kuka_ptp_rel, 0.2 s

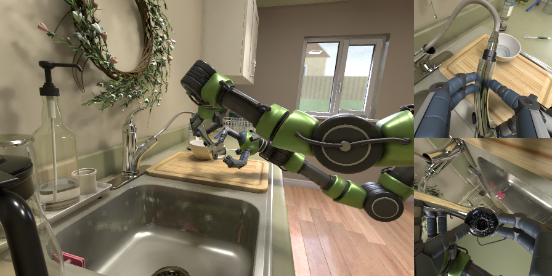R joints -4 20 98 82 -23 148, 736 -28 303, 59 79 -17, -56 25 -79, 43, tips 0 -30 128, 12 32 132, -12 30 130. L joints -10 69 46 60 -101 56, 817 -65 356, 47 -53 -70, -74 -67 1, 20, tips 0 19 145, 12 -18 146, -12 -19 146. Torso joints 496. Camera 538 607 468, 36 -91 -18, -93 -37 4

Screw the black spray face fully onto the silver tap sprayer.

R: PTP_REL {A1 2.14, A2 1.51, A3 -2.86, A4 13.84, A5 -10.05, A6 -22.20}
R: GRIP(42.0)
R: SET_thumb({thumb_x 0.0, thumb_y 0.3, thumb_z 1.3})
R: SET_index({index_x 0.0, index_y -1.6, index_z -0.5})
R: SET_middle({middle_x 0.0, middle_y -1.5, middle_z 0.5})
L: GRIP(5.4)
